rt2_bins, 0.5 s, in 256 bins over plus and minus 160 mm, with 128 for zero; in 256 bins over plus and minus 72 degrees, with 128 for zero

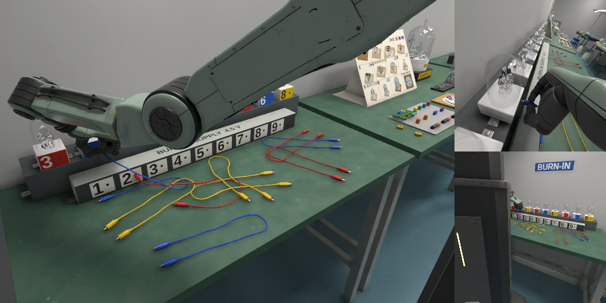R 741 -138 100, 26 -18 -95, -58 -82 0, 0, tips 20 42 129, 25 65 131, 8 54 76, -14 52 67. Base. Camera 137 427 554, 34 -79 -51, -92 -39 0

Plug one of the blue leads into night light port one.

0 128 128 128 128 128 127 255 129 131 126 128 126 126 128 128 128 128 128 128 128 128 128
